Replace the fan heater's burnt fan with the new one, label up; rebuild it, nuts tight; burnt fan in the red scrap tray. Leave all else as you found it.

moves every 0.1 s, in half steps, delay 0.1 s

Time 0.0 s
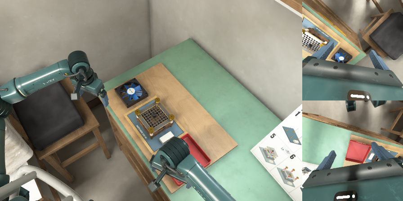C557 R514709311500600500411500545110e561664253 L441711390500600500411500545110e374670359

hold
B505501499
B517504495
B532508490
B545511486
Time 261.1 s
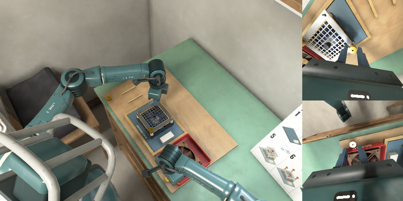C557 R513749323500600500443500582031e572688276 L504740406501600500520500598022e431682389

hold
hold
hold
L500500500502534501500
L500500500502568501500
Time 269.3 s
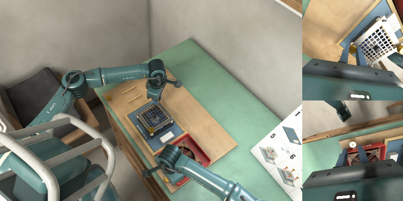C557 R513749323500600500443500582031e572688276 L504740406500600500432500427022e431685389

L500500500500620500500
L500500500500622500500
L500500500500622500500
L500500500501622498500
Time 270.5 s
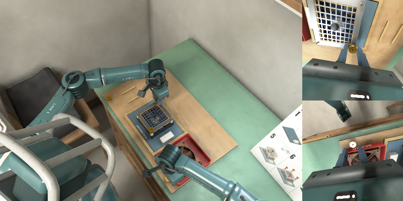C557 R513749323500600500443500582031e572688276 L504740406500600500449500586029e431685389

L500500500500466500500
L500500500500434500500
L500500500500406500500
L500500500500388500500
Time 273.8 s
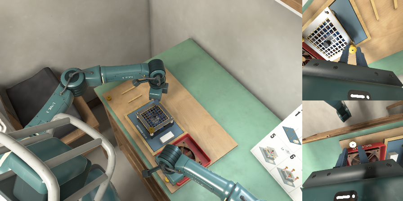C557 R513749323500600500443500582031e572688276 L504740406500600500520500598021e431681389

hold
hold
L500500500500534500500
L500500500500570500500
L500500500502594501500
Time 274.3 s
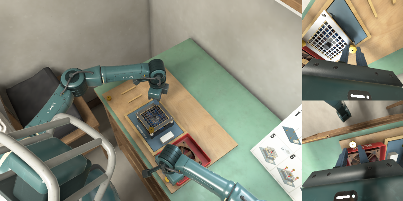C557 R513749323500600500443500582031e572688276 L504740406500600500551500586021e431682389

L500500500502604501500
L500500500502610501500
L500500500500614500500
L500500500500614500500
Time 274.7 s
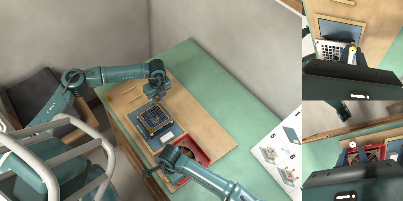C557 R513749323500600500443500582031e572688276 L504740405500600500598500521021e431682389

L500500500503612499500
L500500500503612499500
L500500500500614500500
L500500500500614500500
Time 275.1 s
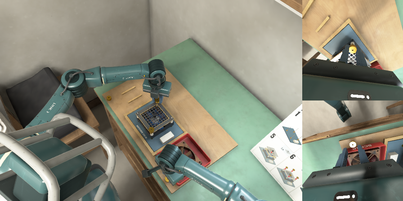C557 R513749323500600500443500582031e572688276 L504740405500600500582500442021e431683389

L500500500500614500500
L500500500502612501500
L500500500502612501500
L500500500502614501500
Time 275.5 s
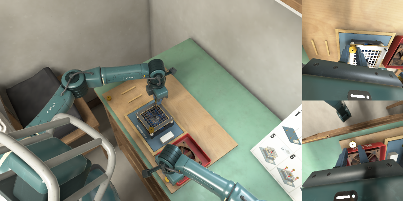C557 R513749323500600500443500582031e572688276 L504740406500600500523500403021e431684389

L500500500500612500500
L500500500500600500500
L500500500500584500500
L500500500500558500500
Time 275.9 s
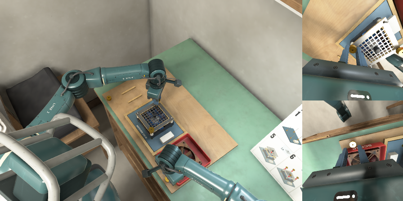C557 R513749323500600500443500582031e572688276 L504740406500600500452500412021e431684389

L500500500501534498500
L500500500501520498500
L500500500502518501500
L500500500502518501500
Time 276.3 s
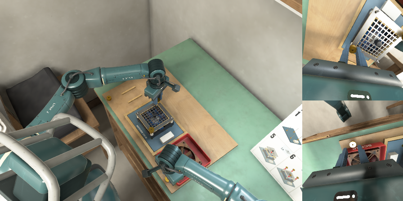C557 R513749323500600500443500582031e572688276 L504740406500600500436500423021e431684389

L500500500500520500500
L500500500500520500500
L500500500500518500500
L500500500500518500500
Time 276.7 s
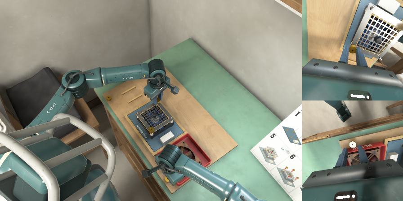C557 R513749323500600500443500582031e572688276 L504740406500600500426500433021e431684389

L500500500500520500500
L500500500500520500500
L500500500500494500500
hold
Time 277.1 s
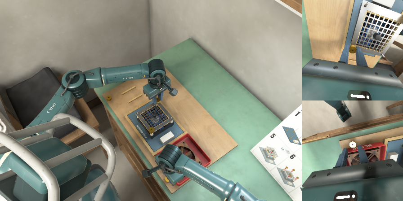C557 R513749323500600500443500582031e572688276 L504740406500600500421500438021e431685389

hold
hold
hold
R500510500 L500500500500498500510
R500524500
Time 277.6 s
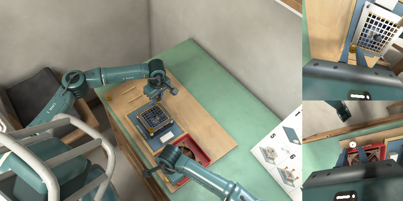C557 R513750322500600500443500582031e572688276 L504740406500600500423500436031e431685389

R500538500
R499544502
R499536502
R500524500
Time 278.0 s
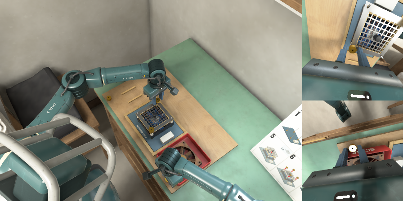C557 R513758323500600500443500582031e572693277 L504740406500600500423500436031e431685389

hold
hold
R500500500
R500500500500500500487
hold
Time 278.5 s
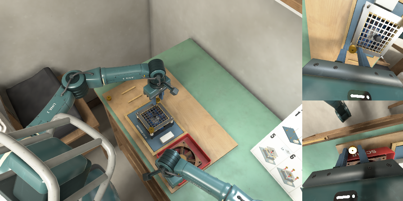C557 R513759323500600500443500582031e572693277 L504740406500600500423500436031e431685389

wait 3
R500500500500500500496
hold
hold
R500482500 L500482500
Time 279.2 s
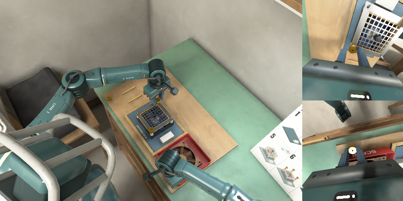C557 R513759323500600500443500582022e572693277 L504740406500600500423500436031e431685389

R500460500 L497464501
R500428500 L486452503500490500500
R500404504 L467454508500476500500
R500396523500490500500e496446514 L436472518500454500500
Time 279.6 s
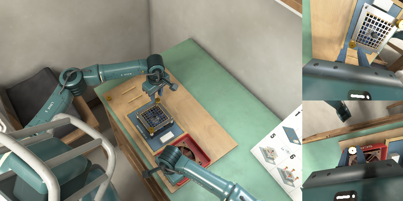C557 R513745323500600501443499582022e572687276 L501731406500600500429500430031e428680390

R502406548500476500500e487448534 L407494526500434500500
R507436581498462499500e484468554 L388508531500420500500
R511468607498450499500e476488572 L381510531498414499500
R513486619500444500500e470496578 L378508532498412499500
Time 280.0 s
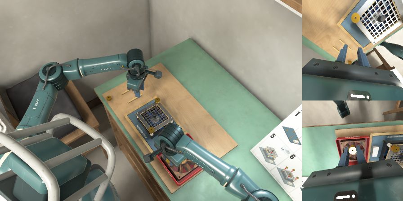C557 R515730342500600499421501561022e569679287 L475731413501600501485501401031e405680396

R511494621502442501500e463500578 L376512533497412501500
R513496622502442501500 L380514533499412502500
R513498622503442499500 L389522529499418502500
R514498618503446499500 L414548523499436502500
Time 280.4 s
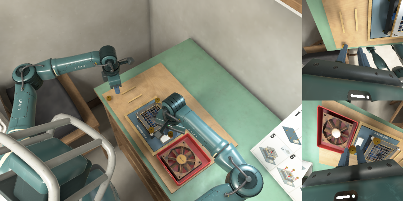C557 R518729368500600499403500522022e560680304 L451736420500600500545500411031e382682394

R512498605503450499500 L442572514500458500500
R509498578503462499500 L472568509500478500500
R505500550503476499500 L489548503
R504500524 L500524500
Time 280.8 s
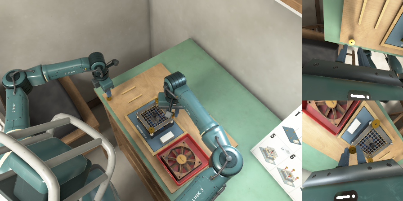C557 R519728382500600500400500499022e551680314 L445748421500600500557500418031e376687393

L500508500
R502502501500500500500
hold
hold
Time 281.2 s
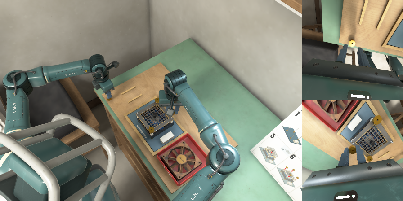C557 R520729383500600500400500498022e551680315 L445749421500600500557500418031e376688393

hold
hold
R500512500500494500500 Le502490501
R500524500500488500500
R500530500500486500500
